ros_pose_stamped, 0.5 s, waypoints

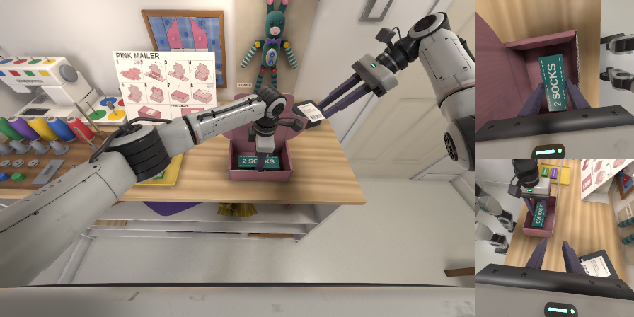R 613 -282 210, -1 61 -79, 100 -3 -3, 40. L 524 -77 51, 7 0 -100, -100 3 -7, 55. Base. Head 0 52. Camera 145 0 551, 61 0 -79, 0 -100 0
right_pose: {position: {x: 0.6127, y: -0.2817, z: 0.2100}, orientation: {x: -0.683, y: -0.655, z: -0.220, w: 0.237}}
right_gripper: {position: 0.0399}
left_pose: {position: {x: 0.5240, y: -0.0767, z: 0.0507}, orientation: {x: -0.697, y: 0.716, z: -0.024, w: 0.024}}
left_gripper: {position: 0.0554}
base: {forward: 0.0000, left: 0.0000, turn_left: 0.000}
head: {pan: 0.000, tilt: 0.909}

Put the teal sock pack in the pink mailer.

right_pose: {position: {x: 0.6125, y: -0.2818, z: 0.2100}, orientation: {x: -0.683, y: -0.655, z: -0.220, w: 0.237}}
left_pose: {position: {x: 0.5249, y: -0.0771, z: 0.0229}, orientation: {x: -0.697, y: 0.716, z: -0.024, w: 0.025}}
left_gripper: {position: 0.0704}
base: {forward: -0.0001, left: 0.0000, turn_left: 0.000}
